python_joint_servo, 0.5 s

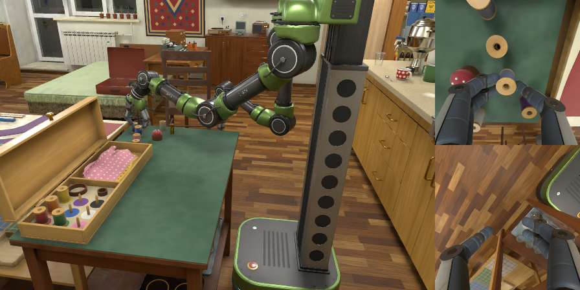R joints 26 -10 125 -14 -77 -159, 399 -406 709, 0 0 -100, -67 74 -1, 50, tips 0 -34 146, 12 32 147, -12 33 147. L joints -27 45 64 -14 -72 -159, 714 -67 817, 0 0 -100, 100 -10 0, 23, tips 0 20 145, 12 -22 146, -12 -19 146. Torso joints 458. Base. Camera 172 1264 1371, 12 -90 -42, -99 -14 1
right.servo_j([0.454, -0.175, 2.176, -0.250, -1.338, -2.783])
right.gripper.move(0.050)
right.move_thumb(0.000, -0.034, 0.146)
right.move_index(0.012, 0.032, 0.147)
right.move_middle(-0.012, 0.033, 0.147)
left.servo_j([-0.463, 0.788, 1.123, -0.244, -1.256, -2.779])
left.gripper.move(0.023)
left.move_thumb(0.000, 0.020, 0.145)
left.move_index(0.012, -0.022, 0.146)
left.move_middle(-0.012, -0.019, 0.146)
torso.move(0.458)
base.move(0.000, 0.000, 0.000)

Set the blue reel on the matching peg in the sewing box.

right.move_index(0.012, 0.033, 0.147)
left.servo_j([-0.453, 0.801, 1.225, -0.237, -1.369, -2.809])
left.gripper.move(0.008)
left.move_thumb(0.000, 0.014, 0.143)
left.move_index(0.012, -0.017, 0.145)
left.move_middle(-0.012, -0.014, 0.144)
